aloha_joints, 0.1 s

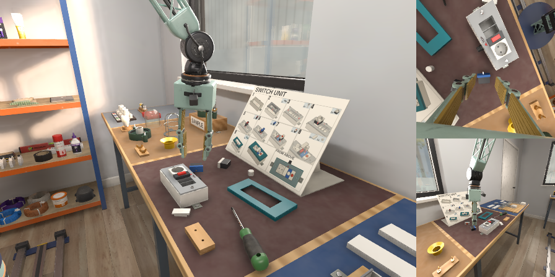R joints 5 35 111 11 36 -65, 733 -19 80, -1 11 -99, -78 62 8, 62. Torso joints 92. Base. Camera 412 -710 390, 45 83 -33, 87 -48 -3
[0.082, 0.605, 1.937, 0.193, 0.630, -1.130, 0.35, 0.092, 0.000, 0.000, 0.000]

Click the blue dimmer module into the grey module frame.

[0.026, 0.620, 1.944, 0.029, 0.581, -1.115, 0.35, 0.092, 0.000, 0.000, 0.000]
